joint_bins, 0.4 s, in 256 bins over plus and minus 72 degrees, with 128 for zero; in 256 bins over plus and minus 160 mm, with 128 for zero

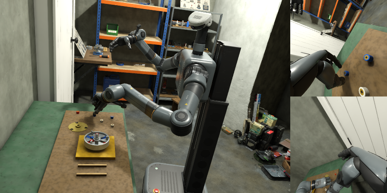R joints 27 54 4 114 -89 63 -119, 509 -103 351, -3 92 -39, 100 1 -5, 96, tips 17 -13 122, 29 106 124, 6 107 125, -18 107 121. L joints 13 63 -21 121 70 -45 -43, 575 213 53, 50 0 -87, -27 95 -16, 16, tips 17 -24 124, 26 -69 125, 6 -44 75, -13 -40 67. Torso joints 573. Camera 322 1357 648, -1 -92 -38, -99 -5 13

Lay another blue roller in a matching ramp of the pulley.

128 128 128 128 128 128 128 255 128 128 128 128 128 128 128 128 128 128 128 128 128 127 127 127 127 128 128 43 128 128 128 128 128 128 128 128 128 128 128 128 128
